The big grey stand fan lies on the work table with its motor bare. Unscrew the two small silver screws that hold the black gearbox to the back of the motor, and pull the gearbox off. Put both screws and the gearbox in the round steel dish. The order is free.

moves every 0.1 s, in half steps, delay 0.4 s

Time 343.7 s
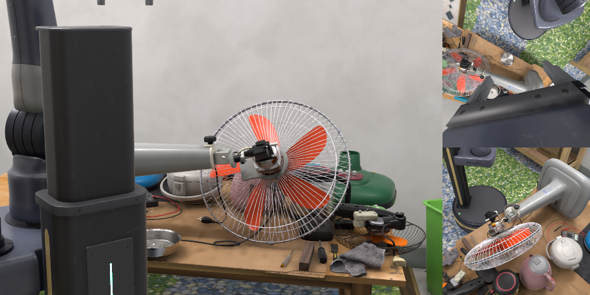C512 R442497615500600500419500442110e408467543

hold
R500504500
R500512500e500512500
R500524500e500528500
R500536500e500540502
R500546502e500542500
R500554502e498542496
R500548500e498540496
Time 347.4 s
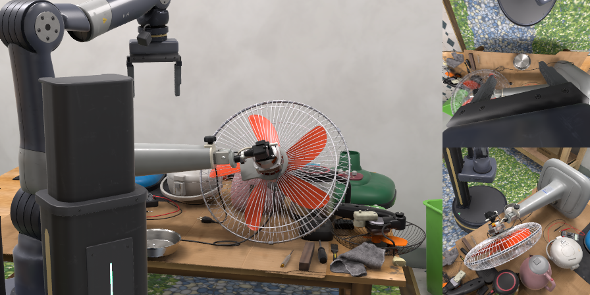C512 R461552619500599512400501495094e410508548

R567550516514558510495
R565550516512556512500
R566548514512556514496
R566546514514556514500
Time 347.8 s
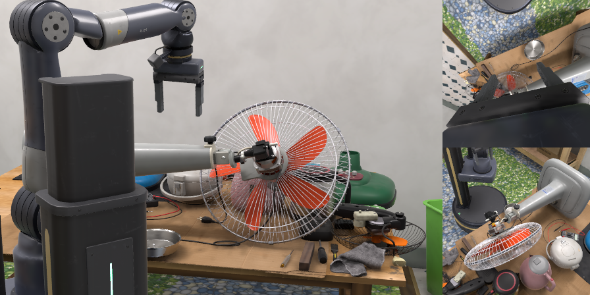C512 R476563623501598521407493537086e415508553

R568548514514556514495
R566548514513554516500
R565546516513554518496
R565548516513554520500
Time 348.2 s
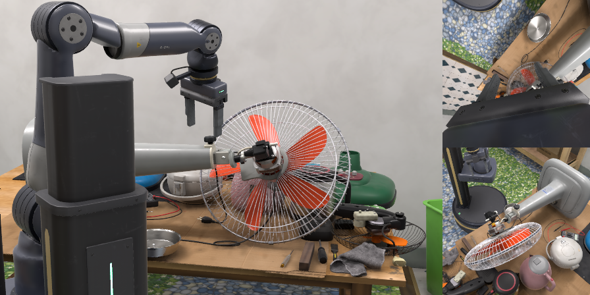C512 R490574626501596529432480571077e424509559

R566548514513554520495
R564546514513554520500
R564546514513552522496
R566550514515552525500
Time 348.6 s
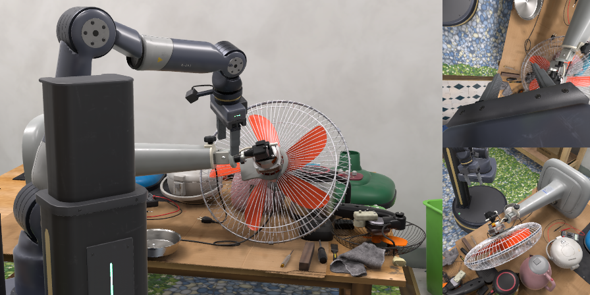C512 R505584629502593538470465589068e436512565

R566548514515550527496
R566546514513550526500
R564546514513550526495
R564546514513548528500
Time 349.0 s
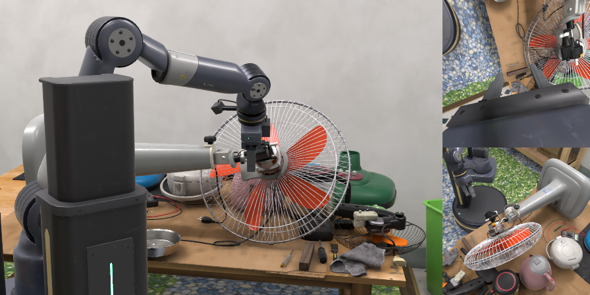C512 R520595633503589546514454588059e449518569

R566548514515548531496
R564546514515548531500
R564546514515548533495
R564546514515546533500
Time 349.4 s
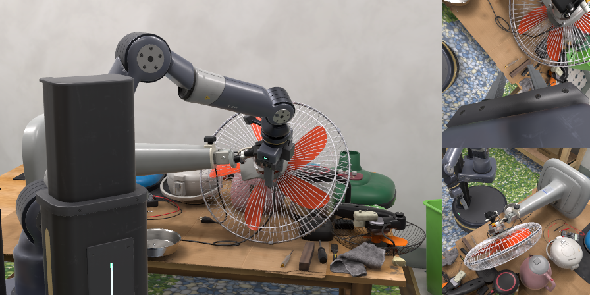C512 R534605636503584554555454570050e463527573

R566548514515546535496
R564544514515544535500
R564550514515544537497
R559564518513540534500
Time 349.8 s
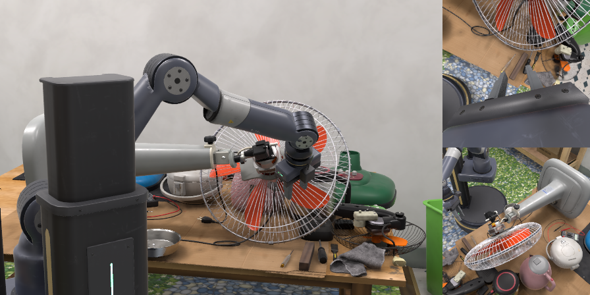C512 R549616639504579561585465539041e476540575

R547578524511532528500
R529590527507520516500
R513598528504510506500
R503580524
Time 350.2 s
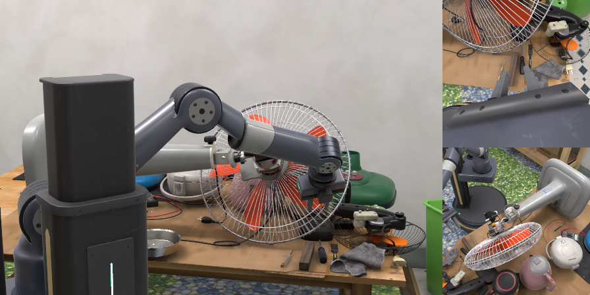C512 R563627642504573568599489506034e488557577

R499558516
R500528508
R498508504
R498498500
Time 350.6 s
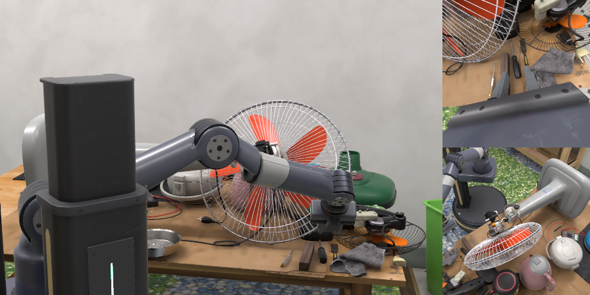C512 R569647648504571571600501493034e493574580

hold
hold
hold
R498496500
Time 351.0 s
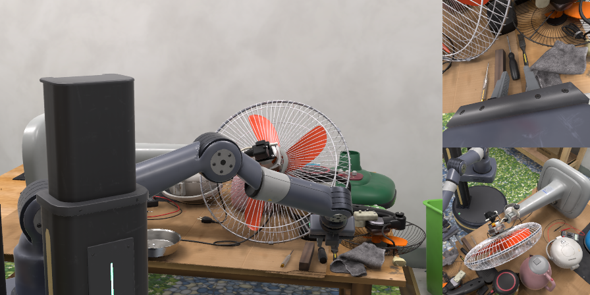C512 R569653650505571571600500493034e494577581

R498494500
hold
hold
hold
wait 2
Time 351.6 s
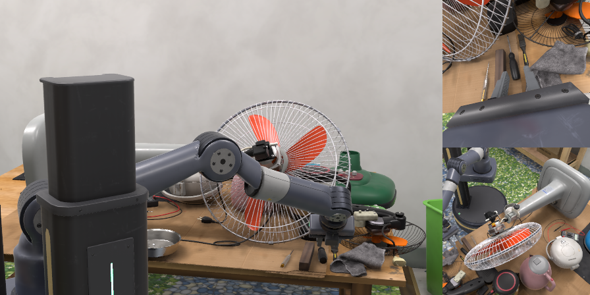C512 R569652650505571571600500493034e494577581

hold
R496504504
R494512508
R494522514
R493528518
R495530522
R497530520
R499522516
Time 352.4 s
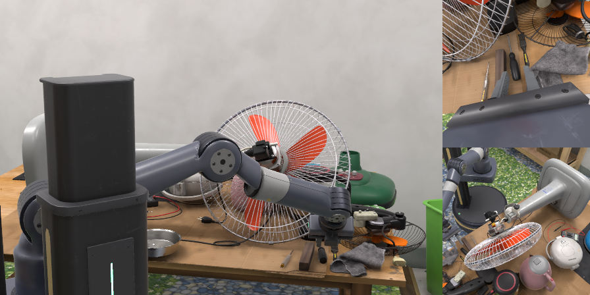C512 R569654651505571571600500493034e494579582

R500514510
R498506506
hold
R498498500
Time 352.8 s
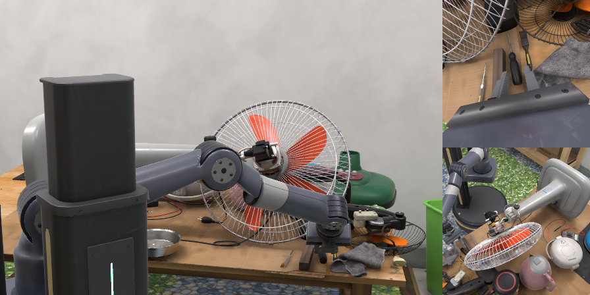C512 R568661655505571571600500493034e494585585

hold
hold
R500502502
R500506504
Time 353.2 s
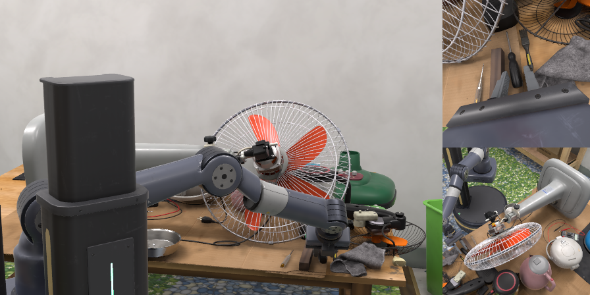C512 R568662656505571571600500493034e494586585

R498510506
R498510506
R498508506
R498506506
R498506504
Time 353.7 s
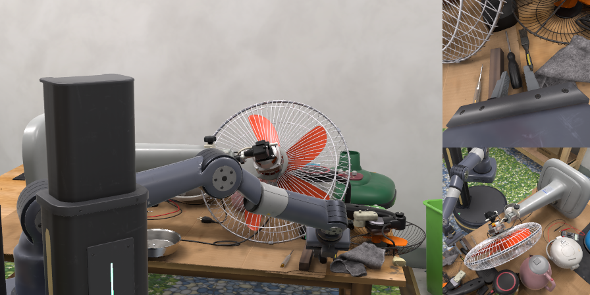C512 R568664657505571571600500493034e494588585

R498498500
hold
hold
hold
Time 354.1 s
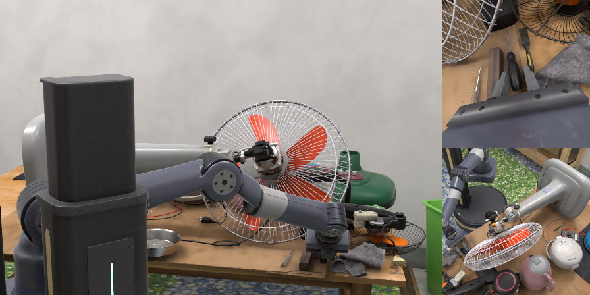C512 R568665658505570571600500493034e494590586

hold
hold
R500498498500502500500
R500496496
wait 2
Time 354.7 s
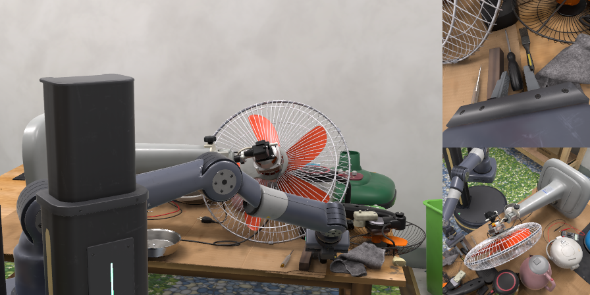C512 R568665658505571571600500493034e494590586

hold
R498498500500500500466
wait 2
R500498500
hold
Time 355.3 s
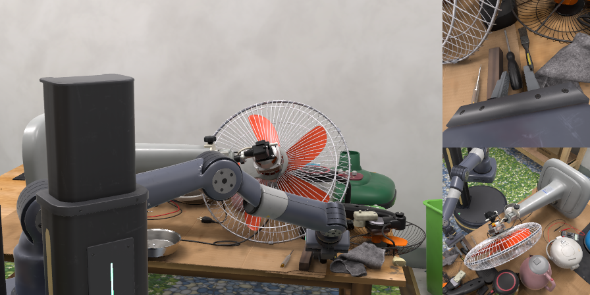C512 R568665658505571571600500492034e494589586

hold
hold
hold
R498488500
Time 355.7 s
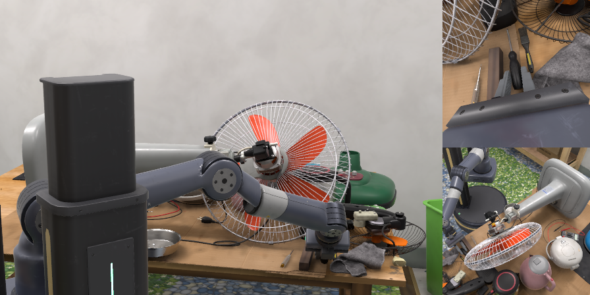C512 R568665658505571571600500492023e494589586

R498474498
R496458496
R490454490498502500500
R479464473500506500500
R465484455500510500500
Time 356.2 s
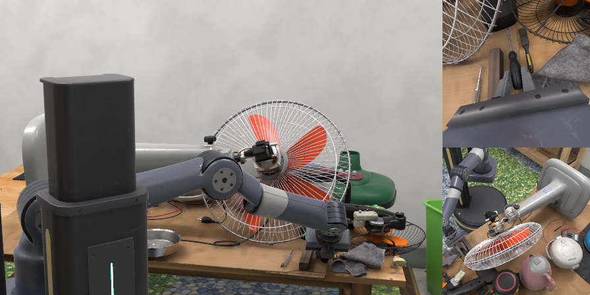C512 R568662657505571571600500492023e494587585

R460496445500512500500
R458498445498514500500
R460500447498512500500
R464502453500510500500
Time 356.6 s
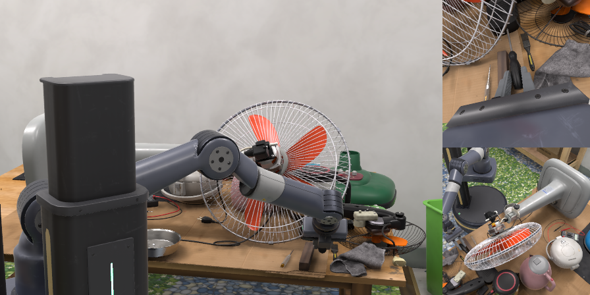C512 R564656652509571570599500488023e492572583

R477506469
R492508490
R498506500
hold
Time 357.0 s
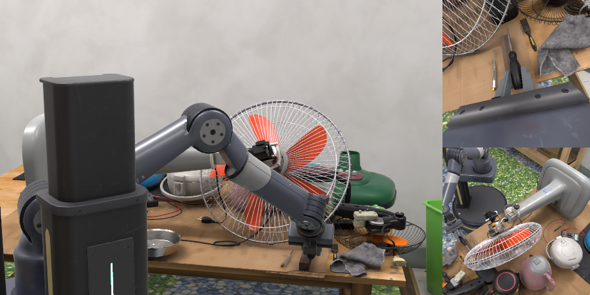C512 R556656640515571569598500478023e488559578

R498498500500502500500
hold
hold
hold
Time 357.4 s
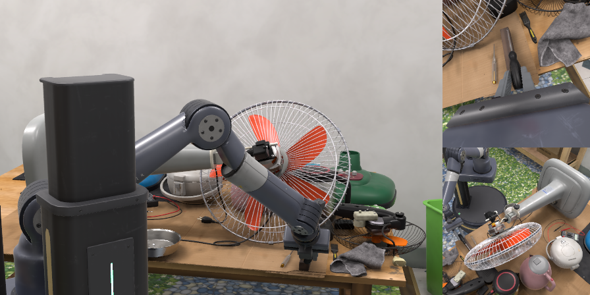C512 R555658639515571569598500478023e488559578

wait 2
R498500500
R498506500
R498508500
R498508500
hold
R498498500
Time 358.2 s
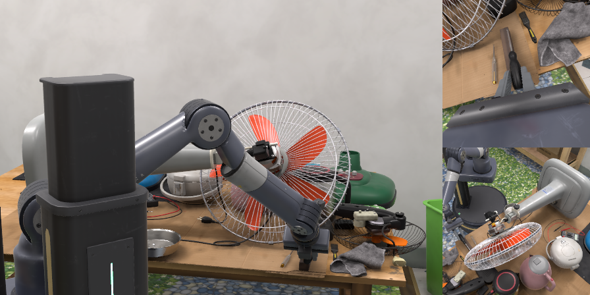C512 R555658639516571569597500477023e488559578

hold
hold
hold
hold
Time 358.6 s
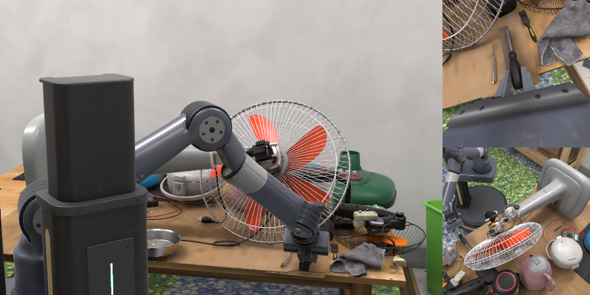C512 R555659639516570569597500477023e488560578

hold
R498498500500500500510
hold
hold
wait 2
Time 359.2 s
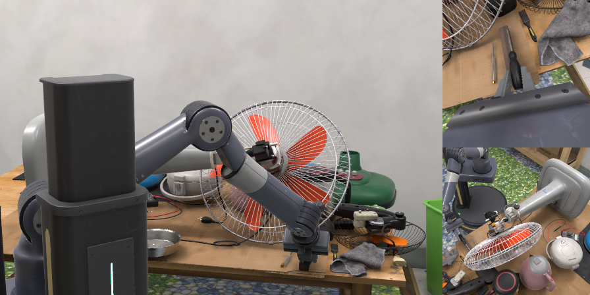C512 R555659639516571569597500477024e488560578

hold
R498498498506500500500
R498498498512502502500
R496498498522506505500
R496498498530508507500
R498496496532508507500
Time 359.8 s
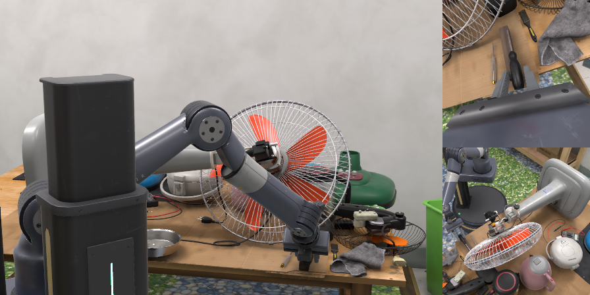C512 R555659639516570569597500477033e489560578

R498496496532508505500
R496496496532510505500
R498496496532510507500
R498496498532508509500
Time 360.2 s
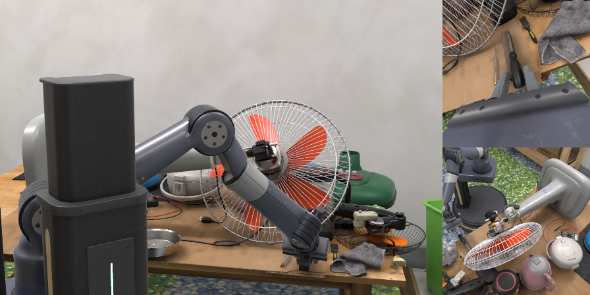C512 R555659639516558580596509474033e491563574

R498496498532506509500
R500496502532506511500
R500500504532506513500
R500500506532504513500
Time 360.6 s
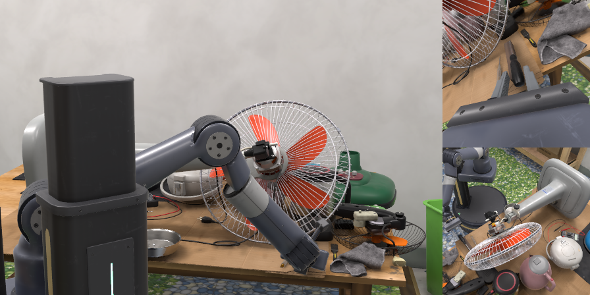C512 R555658638520539590593521471033e495569572

R500500508530502513500
R502498510530502515500
R502498514526504513500
R501500518516502509500
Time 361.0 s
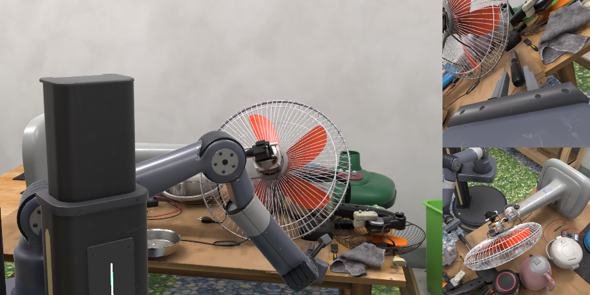C512 R555658638521518596590536473033e497578571

R501498520506500502500
R502498512
hold
hold
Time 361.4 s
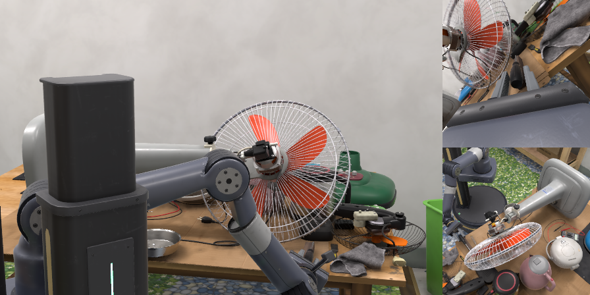C512 R556658641522501598585549480033e499587573

R498498500
hold
hold
hold
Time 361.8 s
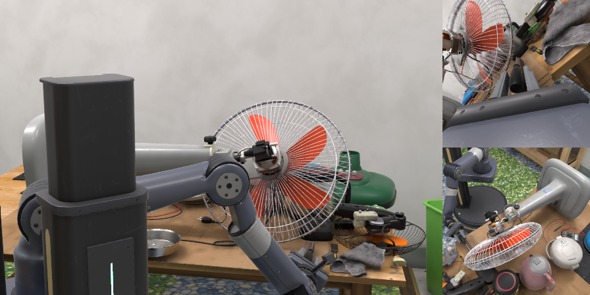C512 R556658643522500598585550481033e499588574

hold
R498498500500500500467
hold
hold
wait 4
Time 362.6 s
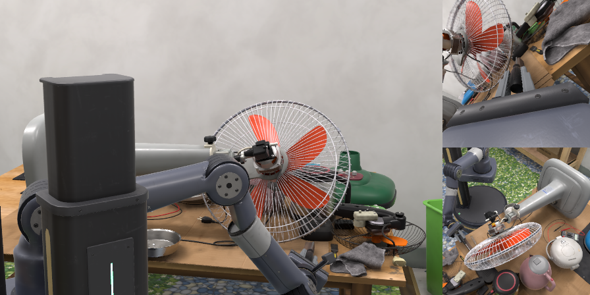C512 R556658643522500598585550481021e498588574

hold
R500492500
R504484498
R520472495
R538460493
R552442496
R554428500
R546418502
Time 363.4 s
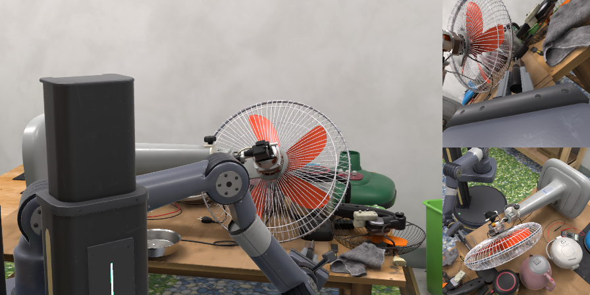C512 R557656643522500598585550481021e498586573

R536414499500502500500
R522404493
R504404488
R494404486500498502500
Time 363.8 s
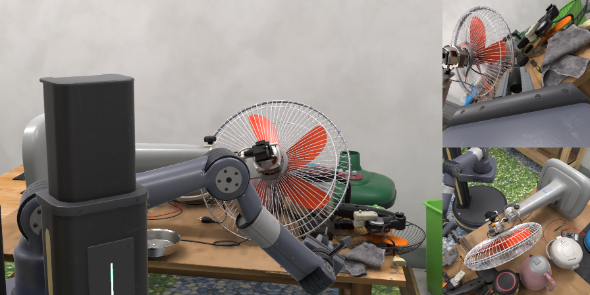C512 R568643642522500598585550481021e498582571

R484408485498496508500
R466412489491492516500
R450418494485488520500
R444422500481486517500
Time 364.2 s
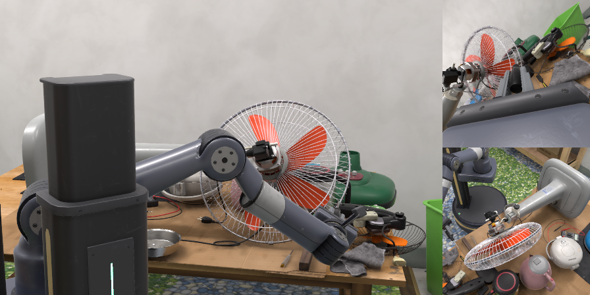C512 R572623640522500597584550480021e495567568

R442422504478488513500
R440422508474490509500
R438426508472492507500
R440428508472494503500
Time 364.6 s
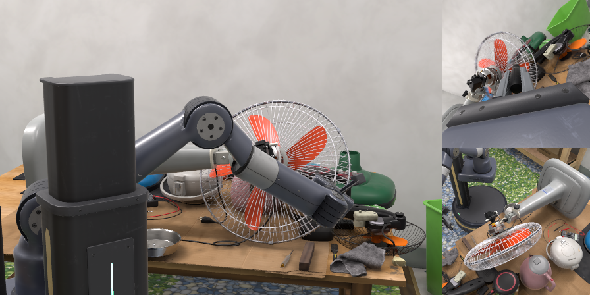C512 R564605638516510598579558481021e486549566

R440428510472496499500
R438428512470500497500
R438428512470502495500
R438430514472504491500
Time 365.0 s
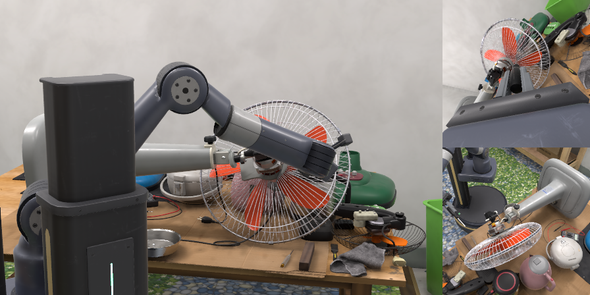C512 R551589639508531595576559475021e471532565

R439434516472504489500
R439440518474506489500
R437442524476508489500
R437452534480508491500
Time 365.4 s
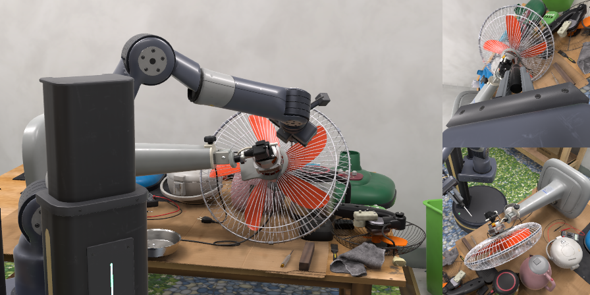C512 R538573642510550586578550462021e454520565

R435462544480506493500
R434484556482506497500
R436506566486504504500
R454528570490500504500
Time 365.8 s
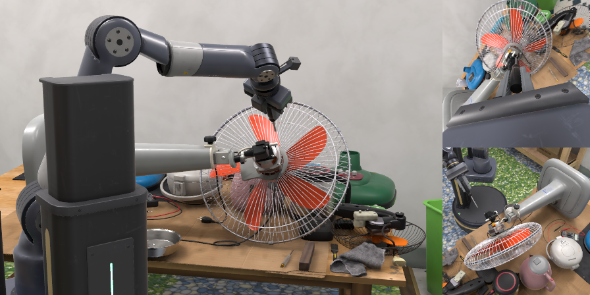C512 R525561646519564574579535450021e438513564

R478544569494498502500
R498548558498498500500
R509544544
R511534532
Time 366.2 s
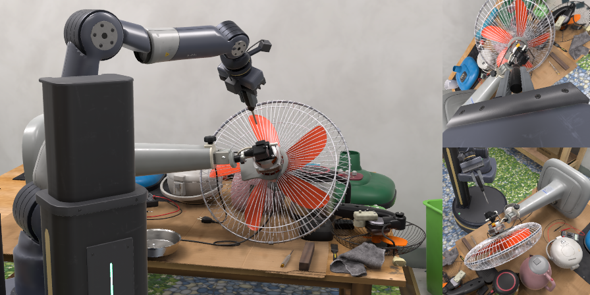C512 R512559659522573565577528443021e434513569

R507522522
R504510508
R500502500
hold
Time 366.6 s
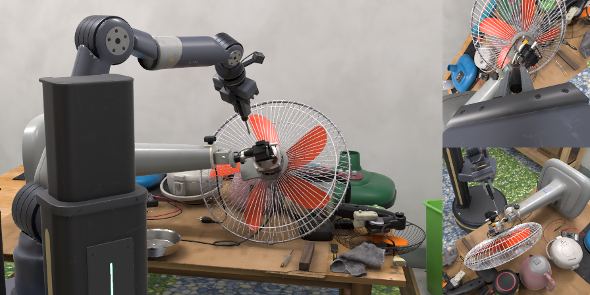C512 R512569671521574564578527443021e439516576

hold
hold
hold
hold
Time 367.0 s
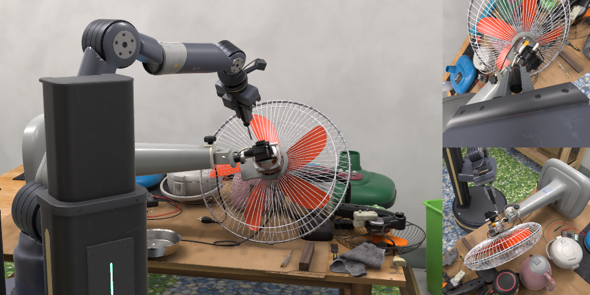C512 R512571673521574564578527443021e440517577

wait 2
R504508494500502502500
R508518490500504504500
R510522492500504504500
R510520496500504504500
hold
R500502498500500500500
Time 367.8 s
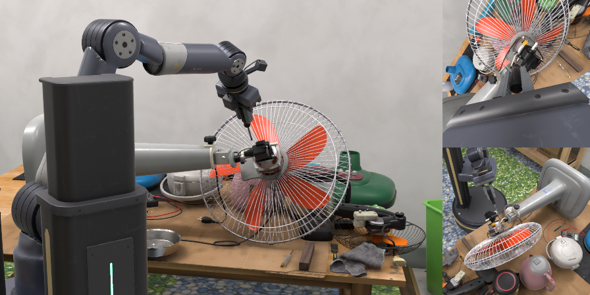C512 R514573672521574564576528442021e441517577

hold
hold
hold
R500500502
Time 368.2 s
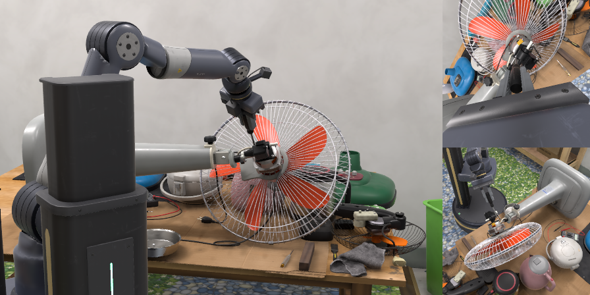C512 R515576671520575563575529441021e442518578

R500504504
R500504504
R500502504
R500500504
R500500504
R500498504500498498500
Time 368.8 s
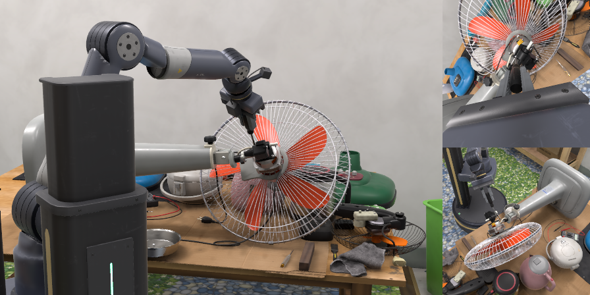C512 R515577672520575563575529441021e442518578

R500498506
R502500508
R502500508
R502500508500498498500
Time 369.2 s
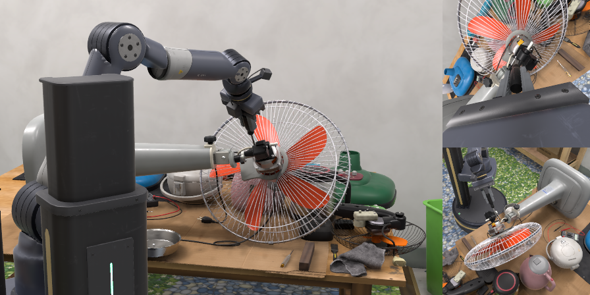C512 R515577673520575563575529441021e443519579

R502498510
R502498510498498498500
R502498508
R502500508
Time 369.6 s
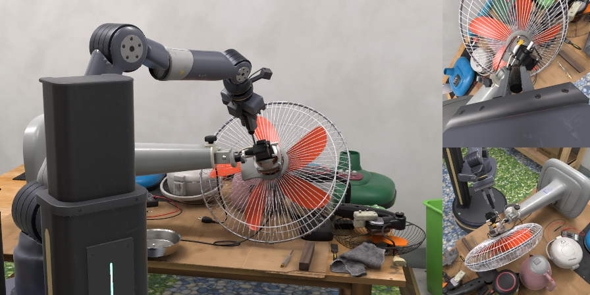C512 R516577674520575563576529442021e444519580

R504498508500498498500
R504498510
R502502506
R502502506498500498500
